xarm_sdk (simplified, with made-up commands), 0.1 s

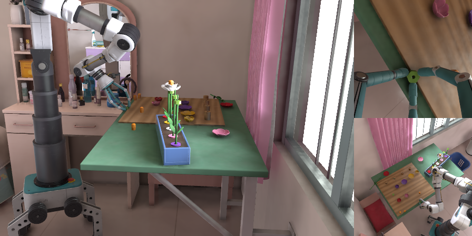R 398 -89 798, 58 -26 -77, 3 -94 34, 20, tips 0 -16 200, 14 8 200, -15 8 199. Base. Camera 22 -1792 1253, 35 89 -28, 93 -36 2
arm.set_servo_cartesian([398.0, -88.9, 798.0, 156.3, -32.3, 15.0])
arm.set_gripper_position(96)
arm.move_thumb(0.0, -15.8, 199.8)
arm.move_index(13.9, 8.2, 199.8)
arm.move_middle(-14.6, 8.4, 199.3)
base.move(0.0, 0.0, 0.0)

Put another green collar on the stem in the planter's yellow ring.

arm.set_servo_cartesian([398.2, -88.4, 798.1, 156.3, -32.3, 15.0])
arm.set_gripper_position(19)
arm.move_thumb(0.0, -13.6, 199.7)
arm.move_index(12.0, 6.6, 199.6)
arm.move_middle(-11.4, 6.8, 199.2)
base.move(0.0, -0.1, 0.0)
